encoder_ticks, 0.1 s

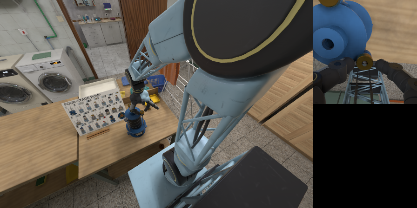R joints 2 -3 4 134 0 49 94, 449 16 1074, -1 0 -100, -4 -100 0, 35, tips 0 -30 175, 30 100 175, 0 28 178, -30 109 169. Torso joints 480. Base. Camera 9 162 1631, 58 -35 -73, -51 -86 0
2065,2011,2091,3576,2050,2608,3123,35,0,-30,175,30,100,175,0,28,178,-30,109,169,480,0,0,2048

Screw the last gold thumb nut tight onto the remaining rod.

2065,1992,2090,3557,2051,2647,3116,41,0,-33,175,30,116,165,0,31,178,-30,116,164,481,0,0,2048
